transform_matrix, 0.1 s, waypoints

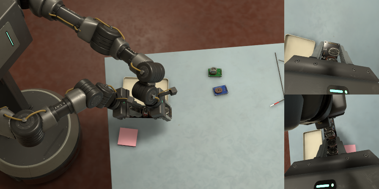R 665 137 149, 54 37 -76, 52 -85 -5, 28. L 763 203 111, 37 22 -90, 52 -85 0, 49. Camera 1062 -454 1783, -23 36 -90, 86 51 -1
right matrix: 0.664 0.522 0.535 0.665 0.371 -0.852 0.370 0.137 0.649 -0.048 -0.759 0.149; gripper: 0.028
left matrix: 0.767 0.523 0.372 0.763 0.473 -0.852 0.225 0.203 0.434 0.003 -0.901 0.111; gripper: 0.049

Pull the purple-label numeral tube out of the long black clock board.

right matrix: 0.616 0.529 0.583 0.662 0.444 -0.845 0.297 0.141 0.650 0.076 -0.756 0.152; gripper: 0.000
left matrix: 0.762 0.525 0.379 0.762 0.469 -0.851 0.236 0.205 0.447 -0.002 -0.895 0.111; gripper: 0.039
